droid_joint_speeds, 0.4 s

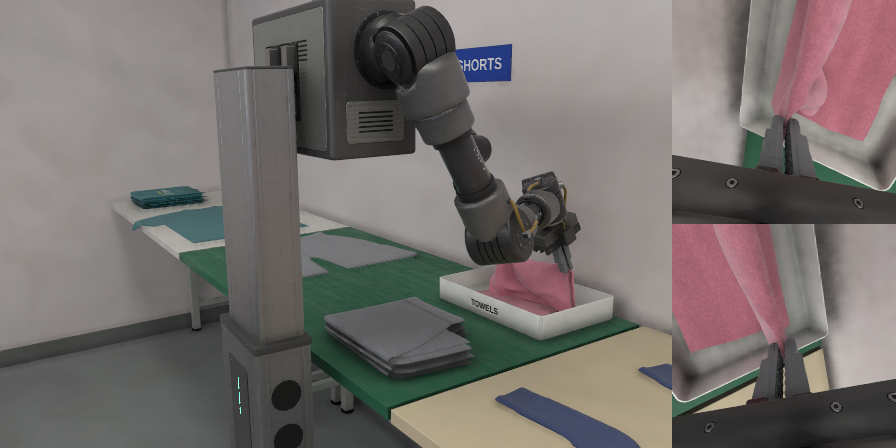R joints 24 4 -26 85 -23 -81 -42, 596 -116 141, 42 1 -91, 91 1 42, 5. L joints 81 9 -125 83 -45 -29 73, 591 114 138, 43 1 -91, -91 -1 -43, 5. Torso joints 941. Base. Camera -528 -1123 566, 45 87 -21, 88 -47 -3

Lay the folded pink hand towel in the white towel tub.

[-0.11, 0.13, -0.27, 0.09, 0.15, 0.07, 0.15, 1.00, -0.18, 0.08, 0.08, 0.09, 0.04, -0.23, -0.13, 1.00, 0.003, 0.000, 0.000, 0.000]
